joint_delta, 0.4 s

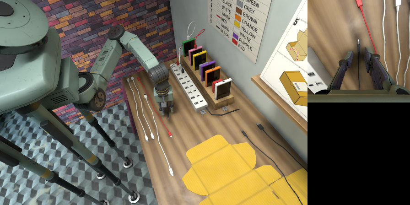R joints -57 103 83 135 76 85 27, 550 -70 34, -1 0 -100, -96 27 1, 33. Torso joints 597. Base. Camera 475 -664 798, 2 66 -75, 94 -27 -20

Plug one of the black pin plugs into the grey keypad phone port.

R503492525505524487488489 B500500500
